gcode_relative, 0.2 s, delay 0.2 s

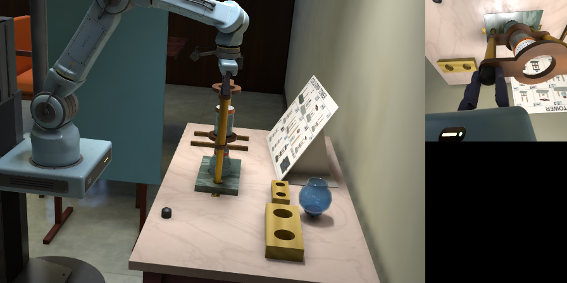R 581 -44 314, 0 0 -100, -18 98 0, 26. Camera 671 -1547 702, -7 94 -35, 99 10 7

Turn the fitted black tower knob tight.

G91 G1 X5.2 Y-2.7 Z-0.1 A0.0 B0.0 C-23.0 S0.0
